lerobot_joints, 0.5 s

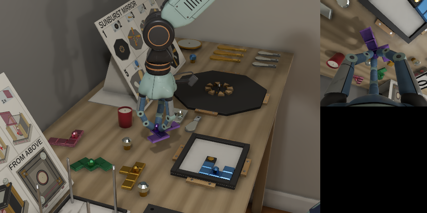R joints 0 31 96 -1 43 -75, 509 0 79, 1 -1 -100, 26 97 0, 10, tips 0 -9 146, 14 8 146, -12 8 146. Torso joints 249. Base. Camera 484 994 671, 2 -88 -48, -100 -2 1
{"j1.pos": -0.2, "j2.pos": 31.2, "j3.pos": 95.7, "j4.pos": -0.7, "j5.pos": 43.4, "j6.pos": -74.5, "grip.pos": 7, "thumb_x.pos": 0.0, "thumb_y.pos": -8.8, "thumb_z.pos": 146.4, "index_x.pos": 14.1, "index_y.pos": 8.1, "index_z.pos": 146.0, "middle_x.pos": -11.8, "middle_y.pos": 7.6, "middle_z.pos": 146.4, "t1.pos": 248.6, "forward.pos": 0.0, "left.pos": 0.0, "turn_left.pos": 0.0}

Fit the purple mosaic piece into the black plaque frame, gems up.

{"j1.pos": -0.8, "j2.pos": 26.5, "j3.pos": 102.4, "j4.pos": -0.1, "j5.pos": 41.7, "j6.pos": -34.9, "grip.pos": 0, "thumb_x.pos": 0.0, "thumb_y.pos": 0.6, "thumb_z.pos": 141.5, "index_x.pos": 0.9, "index_y.pos": 1.4, "index_z.pos": 139.0, "middle_x.pos": 1.5, "middle_y.pos": -0.4, "middle_z.pos": 138.5, "t1.pos": 248.6, "forward.pos": 0.0, "left.pos": 0.0, "turn_left.pos": 0.0}
